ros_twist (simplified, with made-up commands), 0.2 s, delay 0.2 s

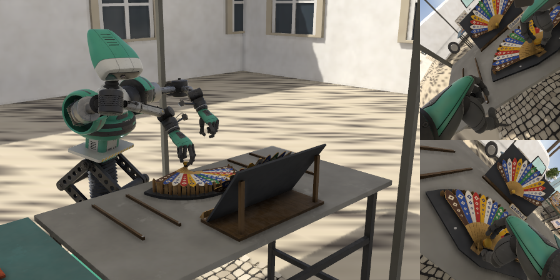R 470 -50 83, -1 0 -100, 96 -28 -1, 32, tips 15 23 124, 24 71 125, 6 71 125, -10 41 64, -22 40 58. L 456 202 120, 0 0 -100, -91 41 0, 17, tips 17 -24 107, 17 -69 108, 7 -43 74, -10 -40 66, -21 -39 60. Base. Camera 1425 -1797 757, -41 87 -28, 90 43 -1

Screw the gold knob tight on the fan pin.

right_twist: {linear: {x: -0.005, y: -0.002, z: 0.001}, angular: {x: 0.01, y: -0.04, z: 1.89}}
right_gripper: {position: 0.032}
right_thumb: {thumb_x: 0.000, thumb_y: 0.000, thumb_z: 0.000}
right_index: {index_x: 0.000, index_y: 0.000, index_z: 0.000}
right_middle: {middle_x: 0.000, middle_y: 0.000, middle_z: 0.000}
right_ring: {ring_x: 0.000, ring_y: 0.000, ring_z: 0.000}
right_little: {little_x: 0.000, little_y: 0.000, little_z: 0.000}
left_twist: {linear: {x: 0.000, y: 0.000, z: 0.000}, angular: {x: 0.00, y: 0.00, z: 0.00}}
left_gripper: {position: 0.017}
left_thumb: {thumb_x: 0.000, thumb_y: 0.000, thumb_z: 0.000}
left_index: {index_x: 0.000, index_y: 0.000, index_z: 0.000}
left_middle: {middle_x: 0.000, middle_y: 0.000, middle_z: 0.000}
left_ring: {ring_x: 0.000, ring_y: 0.000, ring_z: 0.000}
left_little: {little_x: 0.000, little_y: 0.000, little_z: 0.000}
cmd_vel: {linear: {x: 0.000, y: 0.000}, angular: {z: 0.00}}
